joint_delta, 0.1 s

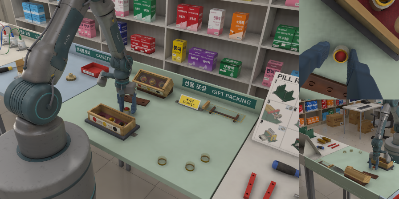R joints 3 36 122 0 21 -17, 478 -25 866, 0 0 -100, -24 97 0, 42. Torso joints 221. Base. Camera -410 -631 1574, 76 40 -52, 47 -88 2

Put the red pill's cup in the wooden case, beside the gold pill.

R500501498500502499485 B500500500
